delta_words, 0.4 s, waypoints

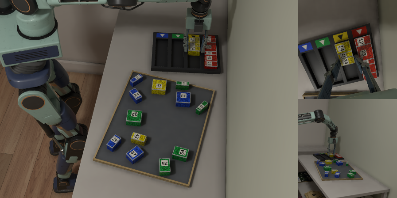R 209 1245 1247, 0 100 0, 100 0 -6, 54. Base. Camera 1288, 1 79 62, 100 -2 0

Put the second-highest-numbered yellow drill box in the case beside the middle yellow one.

R left 6 up 29 near 13 tipaway 0 B500500500
